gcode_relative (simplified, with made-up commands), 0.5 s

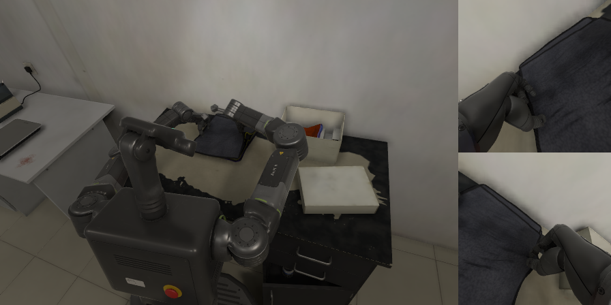R 701 -76 90, 2 4 -100, 98 -20 1, 0, tips 16 36 125, 18 52 126, 6 45 63, -10 43 56, -22 42 51. L 743 129 35, 1 -6 -100, -98 20 -2, 27, tips 15 -18 124, 15 -75 126, 7 -44 74, -10 -40 66, -21 -39 59. Base. Camera -209 -303 870, 68 23 -70, 22 -97 -10

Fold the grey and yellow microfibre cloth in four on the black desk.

T2 G91 G1 X-0.1 Y-0.7 Z-3.7 A0.0 B0.0 C0.0 S5.8
T2 M100 (thumb) -0.2 -5.6 0.2
T2 M100 (index) -0.1 8.7 0.2
